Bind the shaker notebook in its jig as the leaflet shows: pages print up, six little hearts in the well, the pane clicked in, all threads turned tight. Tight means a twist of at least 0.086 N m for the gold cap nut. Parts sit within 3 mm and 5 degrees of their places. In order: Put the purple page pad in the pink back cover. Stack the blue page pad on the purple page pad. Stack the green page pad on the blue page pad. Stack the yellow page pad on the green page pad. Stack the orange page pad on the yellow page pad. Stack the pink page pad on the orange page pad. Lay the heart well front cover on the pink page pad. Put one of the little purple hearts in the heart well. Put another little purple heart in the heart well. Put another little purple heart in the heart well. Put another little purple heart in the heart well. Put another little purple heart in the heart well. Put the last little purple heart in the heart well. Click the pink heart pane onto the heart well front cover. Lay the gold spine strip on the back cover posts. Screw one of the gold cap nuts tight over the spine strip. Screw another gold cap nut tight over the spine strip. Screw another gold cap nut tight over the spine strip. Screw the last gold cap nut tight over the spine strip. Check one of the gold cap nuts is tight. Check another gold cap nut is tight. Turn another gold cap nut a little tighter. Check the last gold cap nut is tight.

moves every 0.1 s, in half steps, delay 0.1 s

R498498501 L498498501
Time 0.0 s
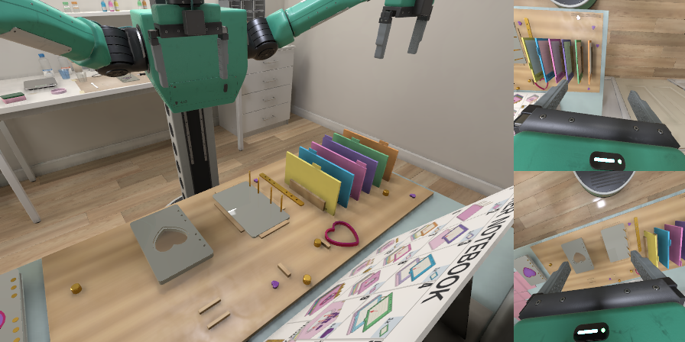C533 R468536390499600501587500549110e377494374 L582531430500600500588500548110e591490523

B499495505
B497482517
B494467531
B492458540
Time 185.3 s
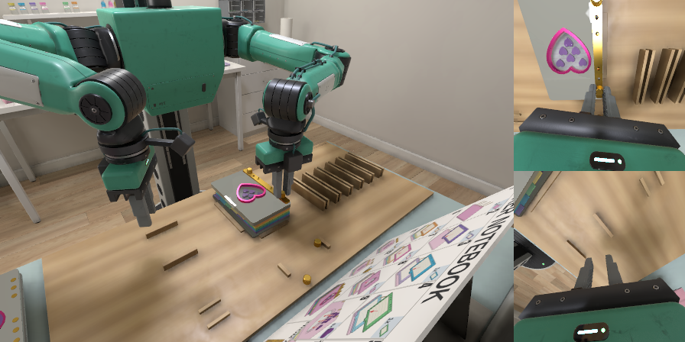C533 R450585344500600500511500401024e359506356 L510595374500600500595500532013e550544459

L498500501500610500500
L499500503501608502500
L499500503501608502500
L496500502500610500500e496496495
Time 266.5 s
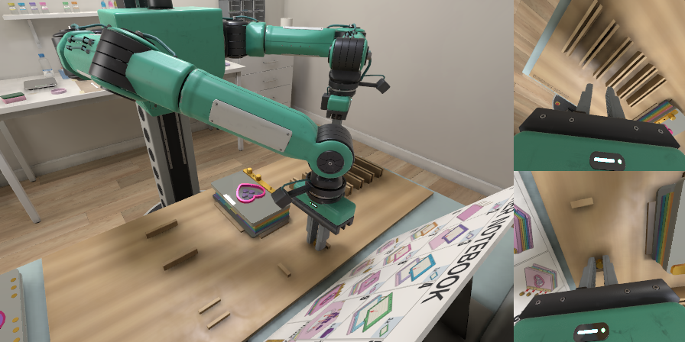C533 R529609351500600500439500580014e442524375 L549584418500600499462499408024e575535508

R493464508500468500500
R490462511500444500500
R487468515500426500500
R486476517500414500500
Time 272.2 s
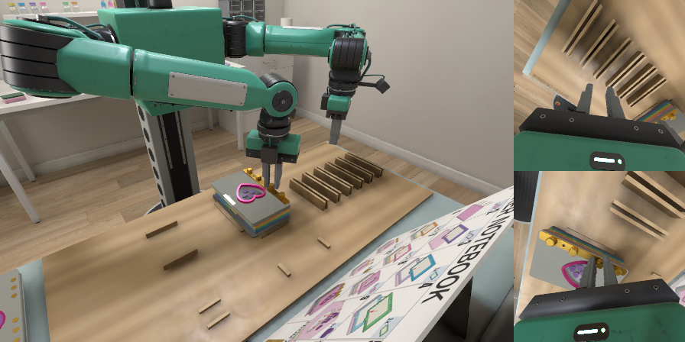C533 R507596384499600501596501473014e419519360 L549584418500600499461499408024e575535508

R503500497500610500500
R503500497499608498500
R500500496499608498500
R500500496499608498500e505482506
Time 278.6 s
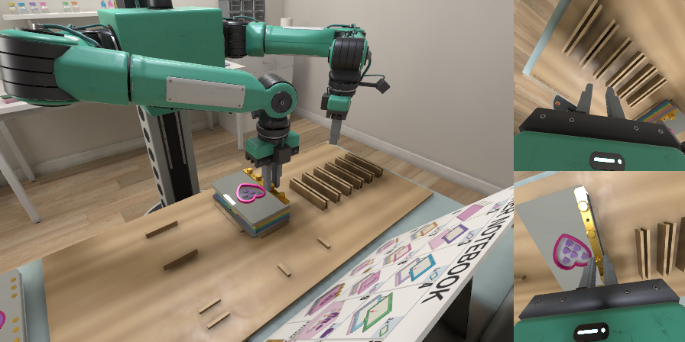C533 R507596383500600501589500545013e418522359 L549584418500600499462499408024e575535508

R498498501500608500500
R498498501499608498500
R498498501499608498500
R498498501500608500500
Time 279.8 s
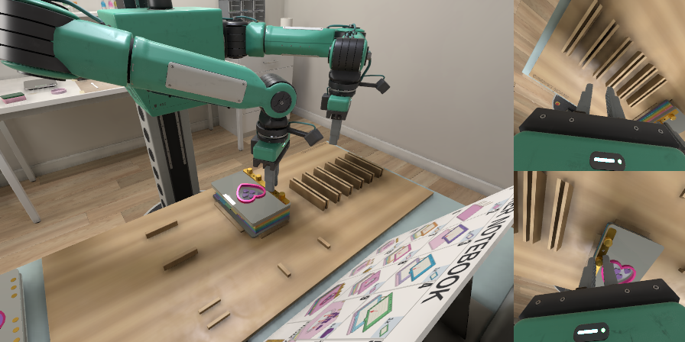C533 R507596383500600501454501411013e420512362 L549584418500600499462499408024e575535508

R498496501500608500500e511480510
R498496501500610500500
R498496501500608500500
R498496501500608500500
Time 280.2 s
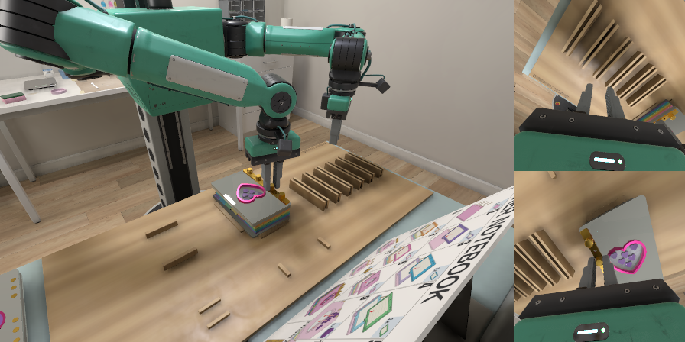C533 R507596383500600501403500475013e421508364 L549584418500600499462499408024e575535508

R498496501500608500500
R498496501500600500500e511476515
R498496501500564500500
hold
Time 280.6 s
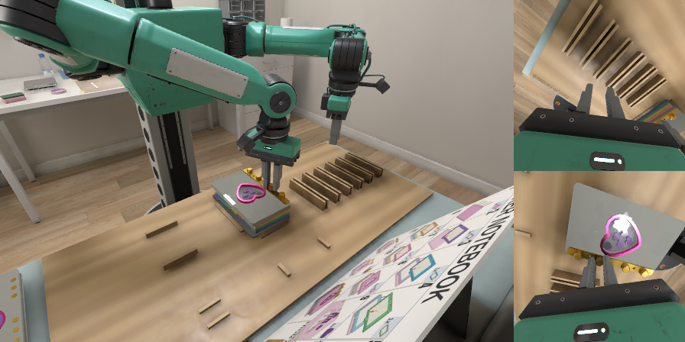C533 R507596383500600501410499544013e422503366 L549584418500600499461499408024e575535508

hold
hold
R498496501500500500510
R498496501500500500509
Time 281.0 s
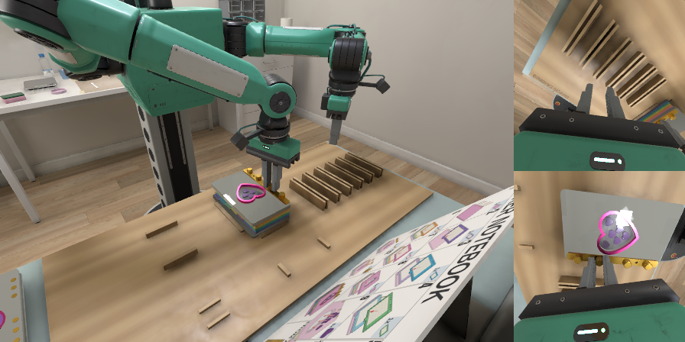C533 R507596383500600501420499560013e423502367 L549584418500600499462499408024e575535508

hold
hold
R497498499500474500500
R497498499500430500500
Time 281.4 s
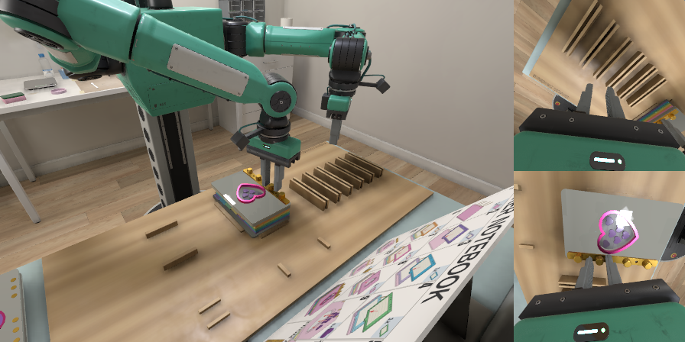C533 R507596383500600501420499560022e423502367 L549584418500600499462499408024e575535508

R497500499500402500500
R496500502500394500500
R496498502499392498500
R498498501499392498500
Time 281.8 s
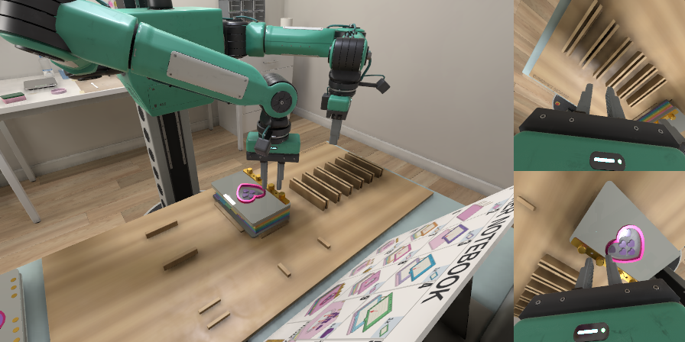C533 R507596383499600501400499498022e421506365 L549584418500600499462499408024e575535508

R498498501500392500500
R497500499500392500500e499522494
R497500499500390500500
R496498502500392500500
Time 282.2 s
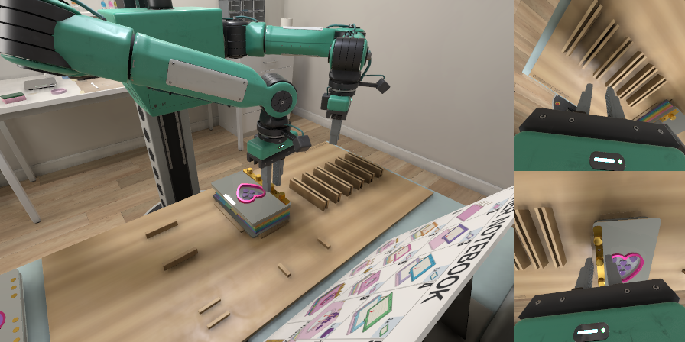C533 R507596383500600501434501425022e420511362 L549584418500600499461499408024e575535508

R496498502500394500500
R498498501499392498500e500518496
R498498501500392500500
R498498501500392500500
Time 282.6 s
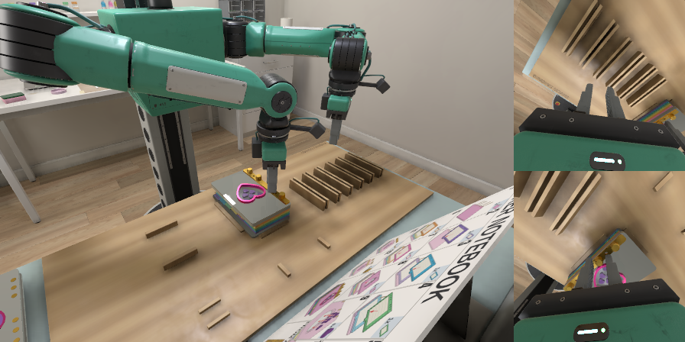C533 R507596383500600501502501400022e419515361 L549584418500600499461499408024e575535508

R498500501500392500500
R496500500500392500500e499512498
R497498499500390500500
R498496501500390500500
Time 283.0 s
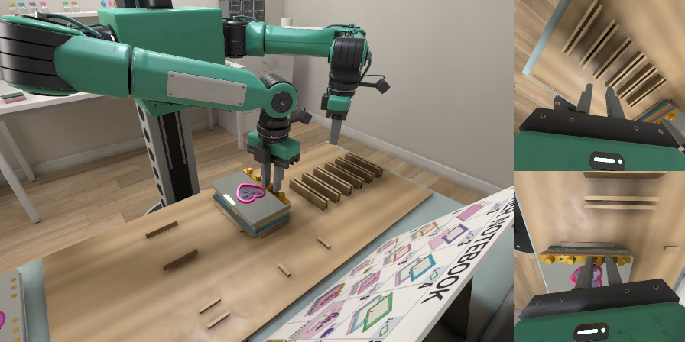C533 R507596383500600501581501442022e418518360 L549584418500600499461499408024e575535508

R498498501500392500500
R496500502500392500500
R496498502500390500500e502510499
R498498501500392500500
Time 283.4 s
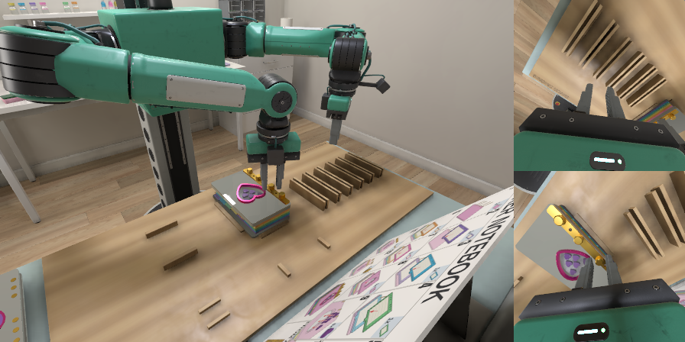C533 R507596383500600501598500522022e418521360 L549584418500600499462499408024e575535508

R498498501500392500500
R498500501500390500500
R498500501500416500500
R497498499500460500500
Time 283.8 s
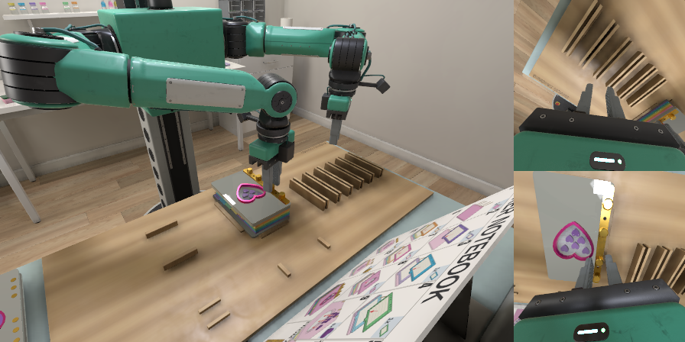C533 R507596383500600501549499587022e417523359 L549584418500600499462499408024e575535508

hold
R498498501
R498498501500500500478
hold
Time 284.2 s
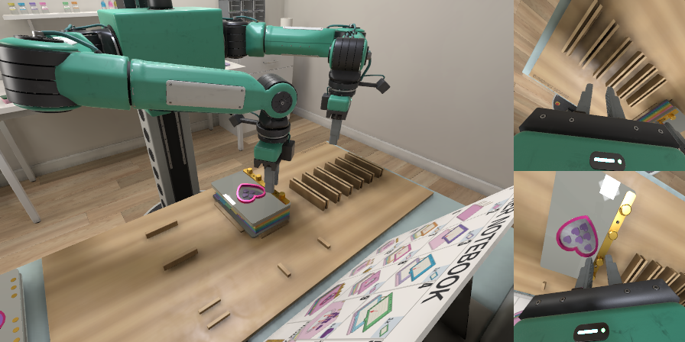C533 R507596383500600501533499594022e417524359 L549584418500600499462499408024e575535508

hold
hold
R498498501500508500500
R498498501500548500500e503490503
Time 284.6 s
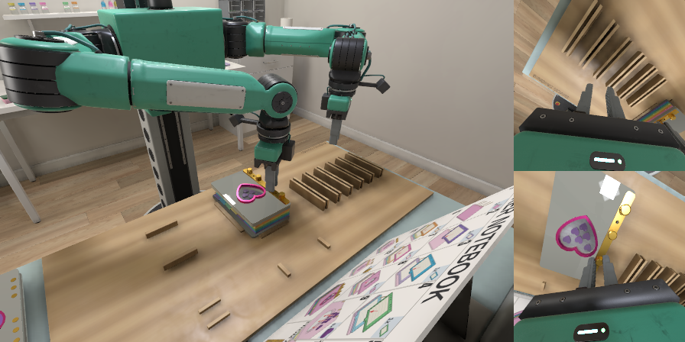C533 R507596383500600501533499594014e418524359 L549584418500600499462499408024e575535508

R498498501500588500500
R498498501500604500500
R498498501500606500500
R498498501500608500500
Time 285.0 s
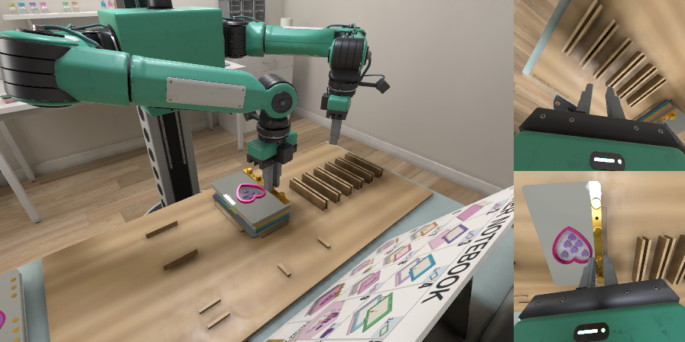C533 R507596383500600501571499570014e418522359 L549584418500600499461499408024e575535508

R498498501500610500500
R498498501498610501500e507484506
R498498501498610501500
R498498501500608500500
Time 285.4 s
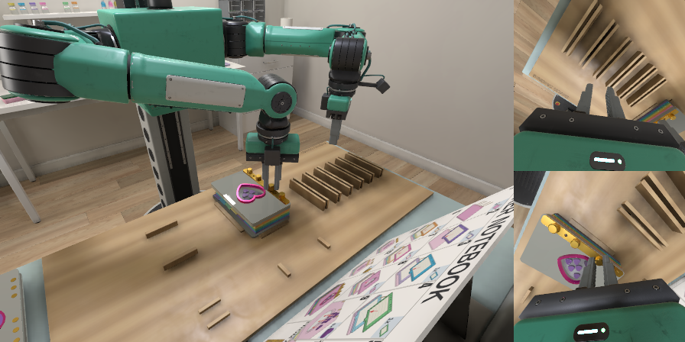C533 R507596383500600501599501484014e418520360 L549584418500600499461499408024e575535508

R498498501499610498500
R498498501499608498500
R498498501499608498500e507486506
R500498500499610498500
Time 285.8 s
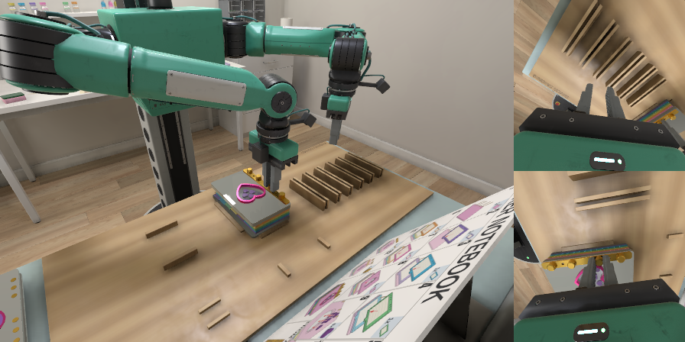C533 R507596383499600501555501416014e419517361 L549584418500600499462499408024e575535508

R500498500500610500500
R500498500499608498500
R500498500499608498500e508482507
R500498500500608500500
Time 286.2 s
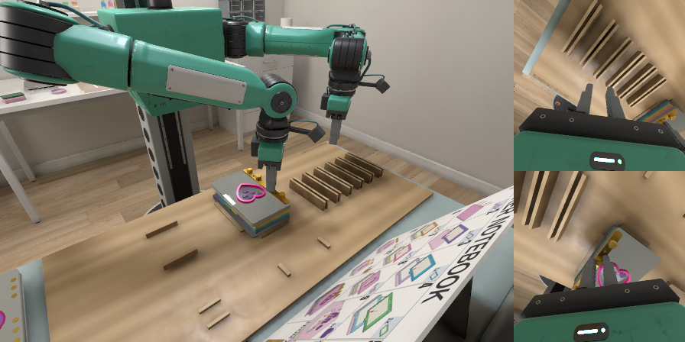C533 R507596383499600501484501401014e419514362 L549584418500600499462499408024e575535508

R500498500500610500500
R500498500499608498500
R499496498499608498500
R499496498500608500500e510478511
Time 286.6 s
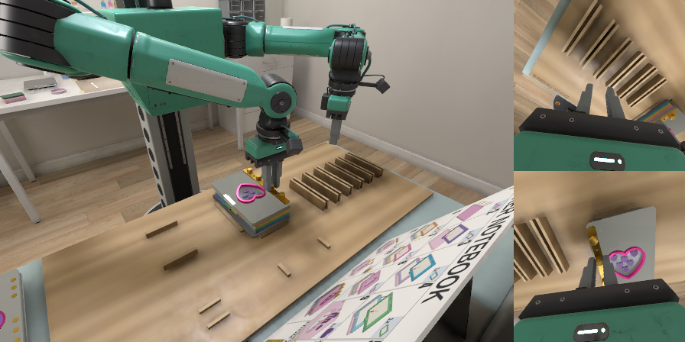C533 R507596383500600501411500455014e420510363 L549584418500600499462499408024e575535508

R499496498500608500500
R499496498498608501500
R499496498498602501500
R497496499500562500500
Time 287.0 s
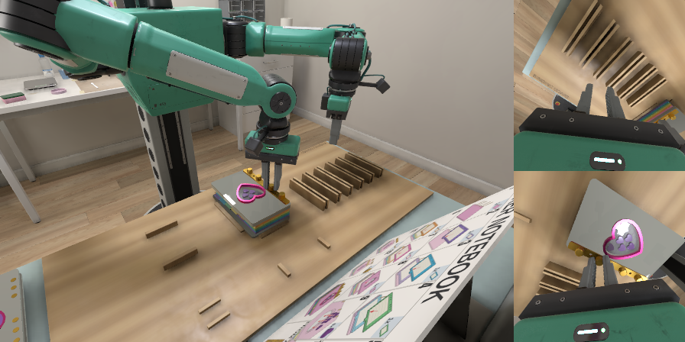C533 R507596383500600501407499536014e422505365 L549584418500600499462499408024e575535508

hold
hold
hold
R497496499500500500510
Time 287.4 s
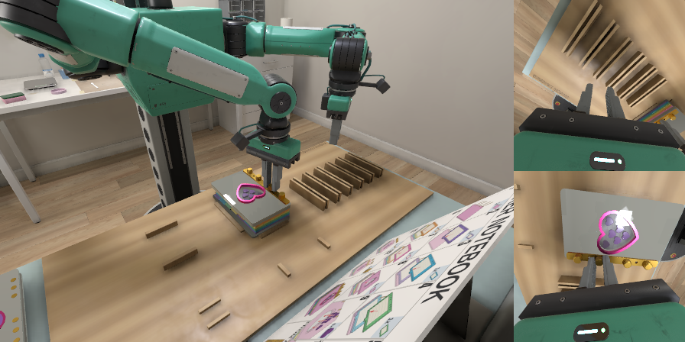C533 R507596383500600501420499560014e422503366 L549584418500600499462499408024e575535508

R497496499500500500508
hold
hold
R498500501499476498500
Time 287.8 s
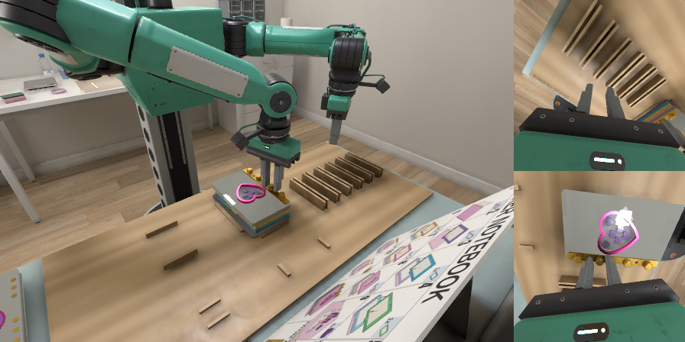C533 R507596383500600501420499560022e422503366 L549584418500600499461499408024e575535508

R498500501499432498500
R496498502500400500500
R496498502498392501500
R498500501498392501500
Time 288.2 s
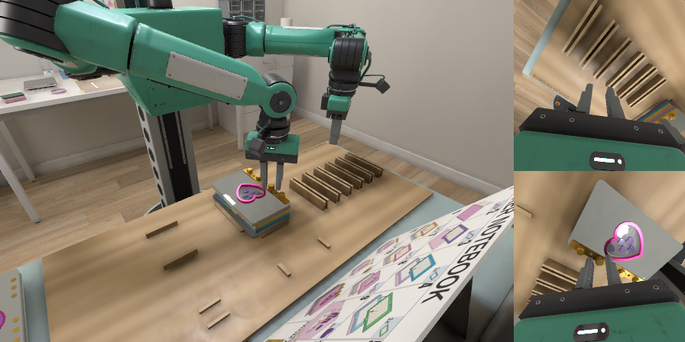C533 R507596383500600501402500518022e421506364 L549584418500600499461499408024e575535508

R498500501500392500500e499520494
R498498501500394500500
R498496501500392500500
R496498502500390500500
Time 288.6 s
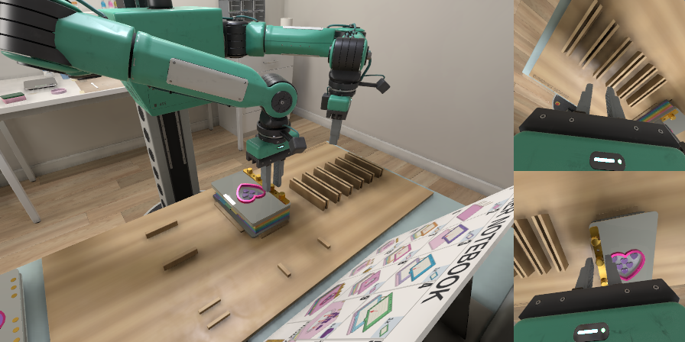C533 R507596383499600501427500432022e420510363 L549584418500600499462499408024e575535508

R496500500500392500500
R497500499500390500500
R498498501500394500500e501516497
R498498501500392500500
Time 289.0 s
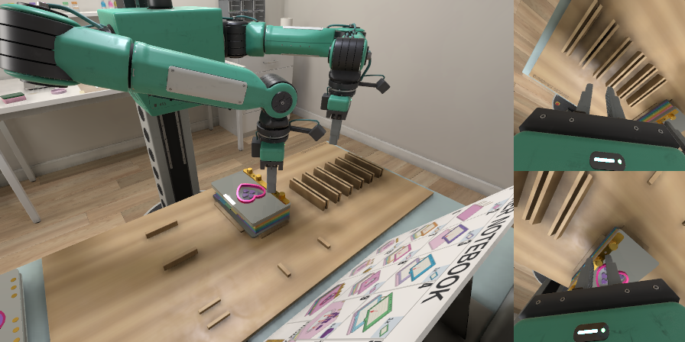C533 R507596383499600501502501400022e419515361 L549584418500600499462499408024e575535508

R498498501500390500500
R498498501500392500500
R496498500500392500500
R498498501500392500500e499512498
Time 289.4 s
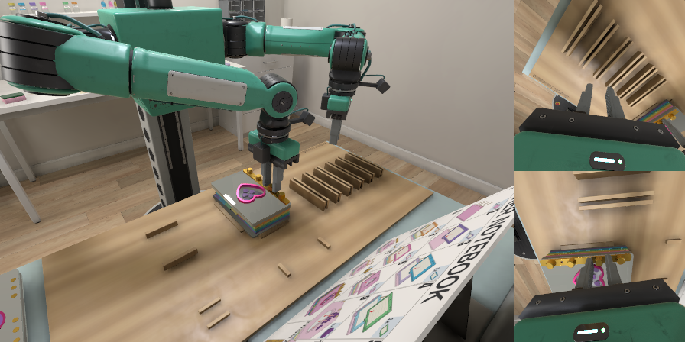C533 R507596383500600500575501434022e419518360 L549584418500600499462499408024e575535508

R498500501500390500500
R496500502500392500500
R496498502500392500500
R498498501500390500500e504510500
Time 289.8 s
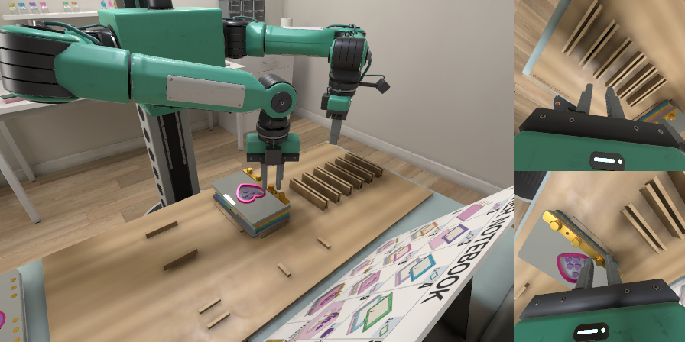C533 R507596383500600500599500511022e418521360 L549584418500600499462499408024e575535508

R498498501500392500500
R498498501500392500500
R498498501500392500500
R497500499500418500500
